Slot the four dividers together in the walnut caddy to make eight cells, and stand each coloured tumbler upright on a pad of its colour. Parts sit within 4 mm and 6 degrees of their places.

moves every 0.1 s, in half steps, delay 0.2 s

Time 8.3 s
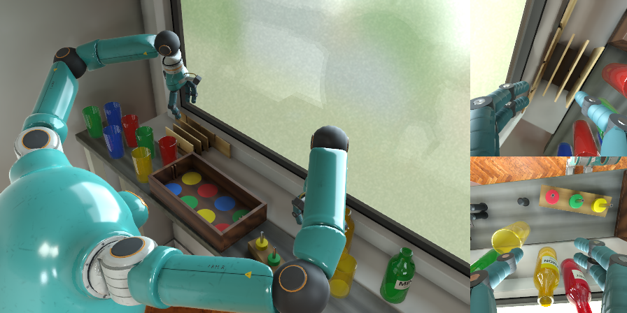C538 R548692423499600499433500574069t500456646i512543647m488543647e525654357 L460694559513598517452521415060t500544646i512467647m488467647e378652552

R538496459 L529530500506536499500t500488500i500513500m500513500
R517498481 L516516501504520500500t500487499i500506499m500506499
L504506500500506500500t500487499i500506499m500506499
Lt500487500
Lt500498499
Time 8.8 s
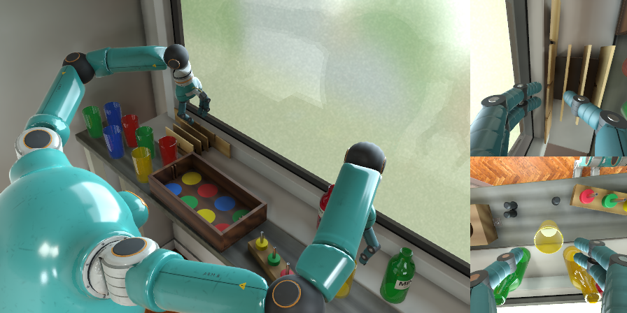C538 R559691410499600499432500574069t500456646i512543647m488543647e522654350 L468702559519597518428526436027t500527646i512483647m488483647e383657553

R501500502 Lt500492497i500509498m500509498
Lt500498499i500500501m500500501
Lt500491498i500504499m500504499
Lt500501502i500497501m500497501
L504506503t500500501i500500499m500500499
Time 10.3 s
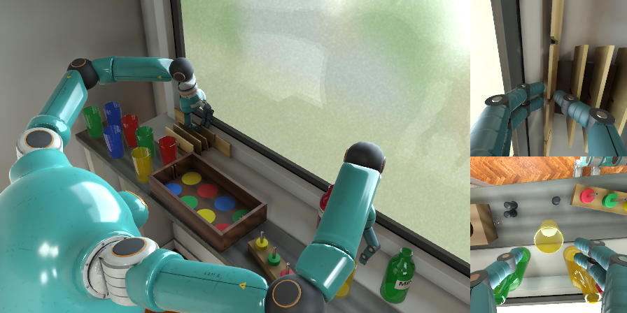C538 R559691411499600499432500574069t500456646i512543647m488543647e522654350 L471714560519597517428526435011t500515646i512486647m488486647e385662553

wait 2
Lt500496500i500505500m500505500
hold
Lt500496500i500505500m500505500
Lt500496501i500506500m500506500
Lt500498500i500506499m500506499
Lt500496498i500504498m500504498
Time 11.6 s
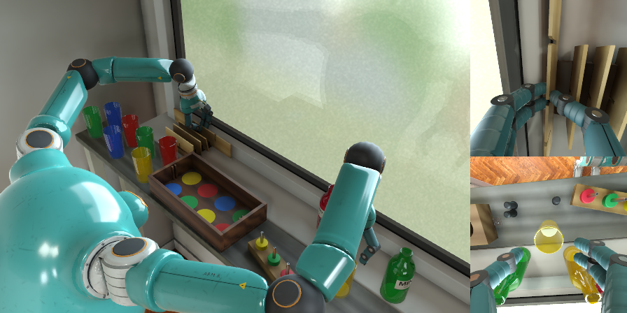C538 R559691411499600499432500574069t500456646i512543647m488543647e522654350 L471714560519597517428526435000t500508645i512492646m488493646e385662553

L501410493e506456490
L503414479
L507438459
L510468429499500503500
L513480398497500504500
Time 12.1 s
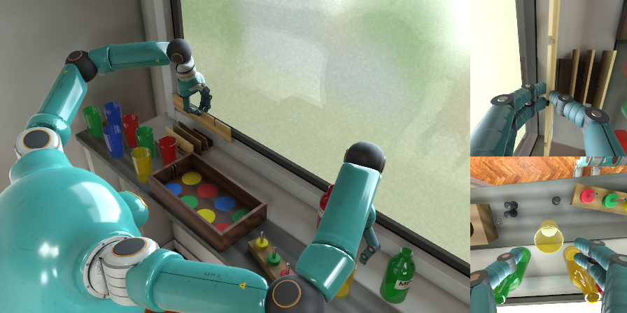C538 R559691411499600499432500574069t500456646i512543647m488543647e522654350 L471696558519597517428526435000t500508644i512492646m488493646e386654552

L515486378496498502500
L516488371496498502500
L516490368495500503500
L516490368495500503500e564474472
L516492371496498502500
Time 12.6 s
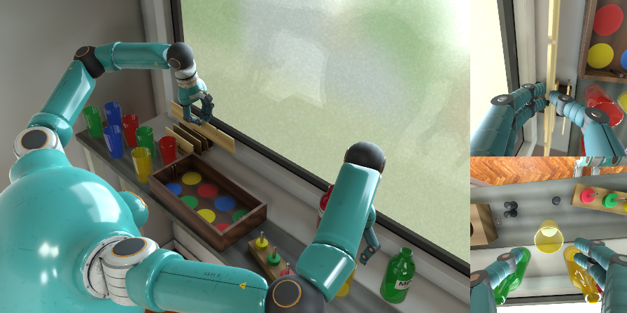C538 R559691411499600499432500574069t500456646i512543647m488543647e522654350 L474690531518597516428523434000t500508644i512492646m488493646e395649549

L515494369496498502500
L514506376495500503500
L513526389496500502500
L511536413496500502500
L507534441
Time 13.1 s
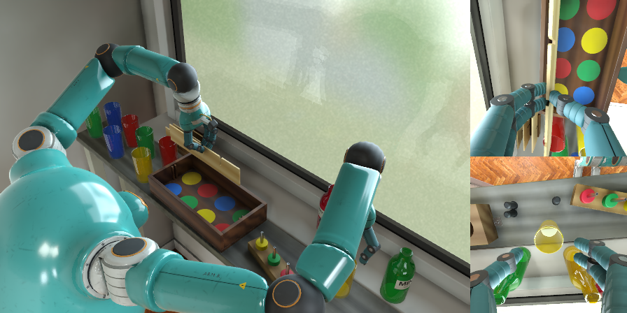C538 R559691410499600499432500574069t500456646i512543647m488543647e522654350 L477689495515598512428520433000t500508644i512492646m488493646e414644539

L504524467498500501500
L500512487
hold
L501500502
hold
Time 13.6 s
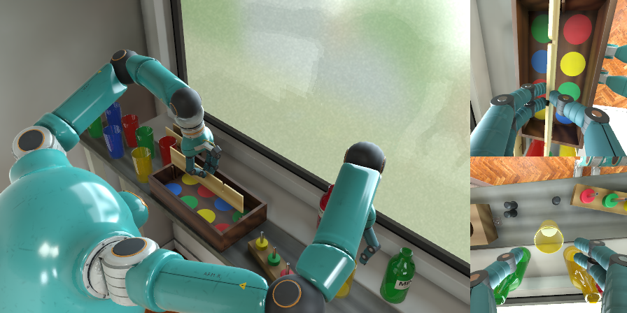C538 R559691411499600499432500574069t500456646i512543647m488543647e522654350 L479697480514598511428518433000t500508644i512492646m488493646e424646533

L501502502
L499506503503502496500
L497510504502502495500
L499508503501502497500
L501506502
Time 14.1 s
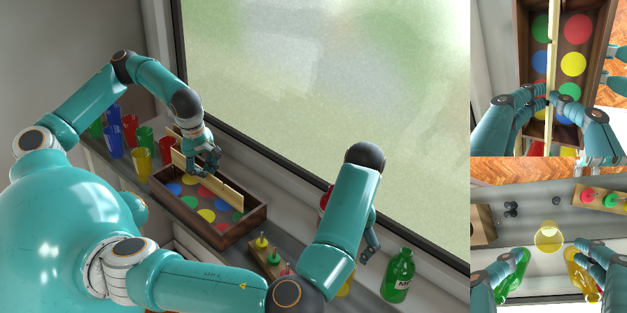C538 R559691411499600499432500574069t500456646i512543647m488543647e522654350 L479697481515598511428519433000t500508644i512492646m488493646e424646533

L500508500
L500508500
L500506500
L498504501
L498506501
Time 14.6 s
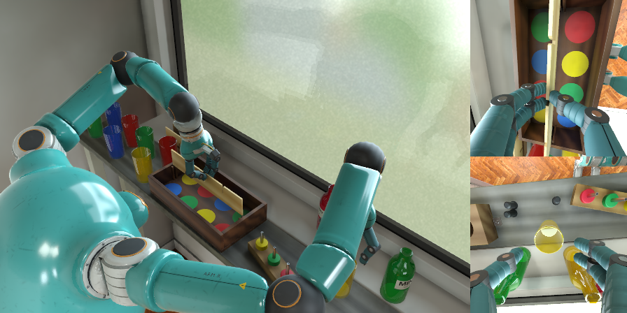C538 R559691411499600499432500574069t500456646i512543647m488543647e522654350 L479699481516598512428520434000t500508644i512492646m488493646e424647534

L499506503
L498508501
L500512500503500501500
L502516499
L504514498503500501500
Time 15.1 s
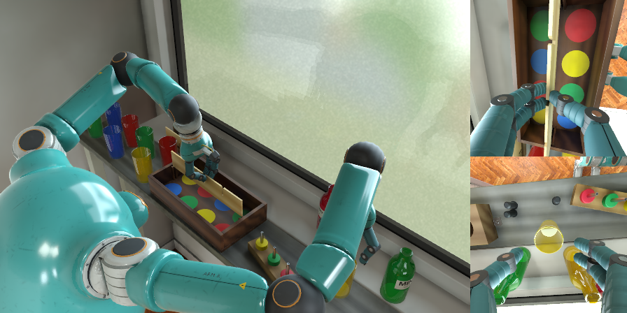C538 R559691411499600499432500574069t500456646i512543647m488543647e522654350 L478701481516598512428520434000t500508644i512492646m488493646e424648534

L501508497501500502500
hold
hold
L500512500e498498501
L498526501
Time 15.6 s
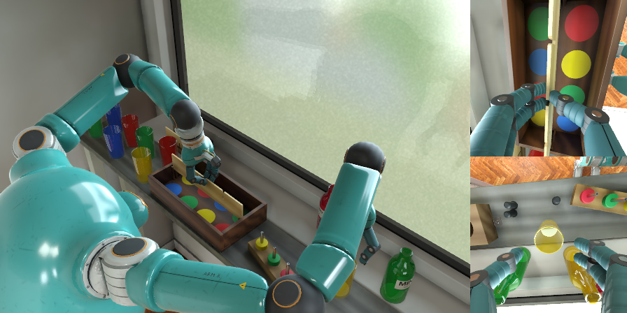C538 R559691411499600499432500574069t500456646i512543647m488543647e522654350 L479704481515598513428520434000t500508644i512492646m488493646e425649533

L498530501
L500530500
L500526500
L500524500
L500520500
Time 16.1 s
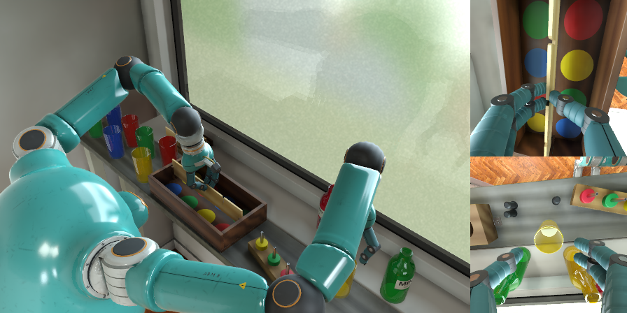C538 R559691411499600499432500574069t500456646i512543647m488543647e522654350 L479710481515598513427520434000t500508644i512492646m488493646e426651534

L500514500
L500506500
L500502500
hold
hold
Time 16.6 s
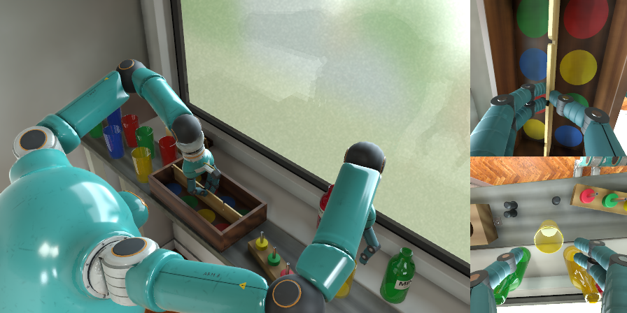C538 R559691411499600499432500574069t500456646i512543647m488543647e522654350 L479714481515598513428520434000t500508644i512492646m488493646e426654534

Lt500490496i500508497m500508497
L500500500t500501500i500501500m500501500
Lt500501500i500499500m500499500
Lt500502500i500497500m500497500
L500500500t500503500i500496500m500496500
L500494500
L501472502m500497500
L500452504500496500500t500502500i500498500
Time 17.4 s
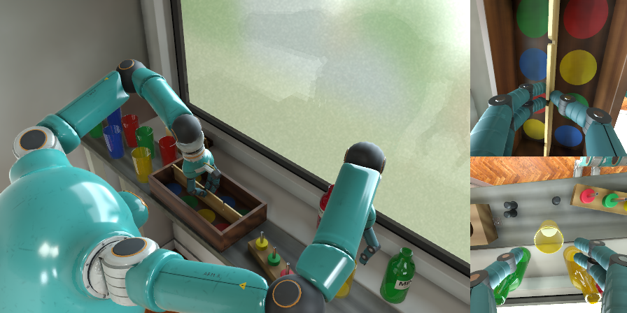C538 R559692411499600499432500574069t500456646i512543647m488543647e522654350 L479714481515598513427520434005t500511645i512489647m488490646e426654534

L497446508499482498500
L496452515496466497500m500499500
L494464529496454495500t500501500
L489478541493446495500
L487488546493444495500
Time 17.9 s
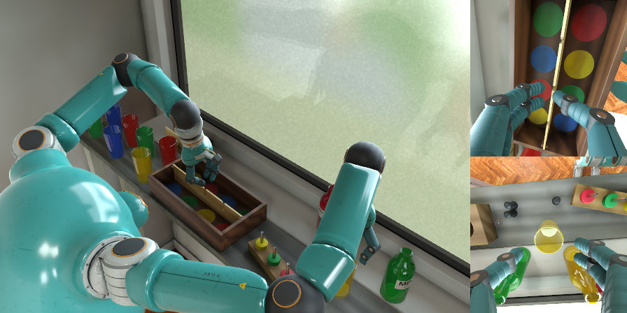C538 R559691410499600499432500574069t500456646i512543647m488543647e522654350 L478703483515598514437520425010t500514645i512487647m488487647e424648534

L488496548493444495500
L488500550495442494500e463494520
L488500550496442495500e464492517
L488500548496444495500
L486502549493444495500
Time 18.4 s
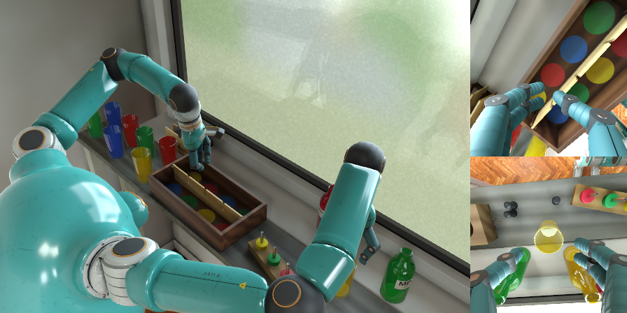C538 R559691411499600499432500574069t500456646i512543647m488543647e522654350 L475700495513598515485516403011t500515645i512486647m488486647e415646540

L487502551493444495500
L487500551496444495500
L488500548496444495500
L488500548493444495500
L486500549493444495500
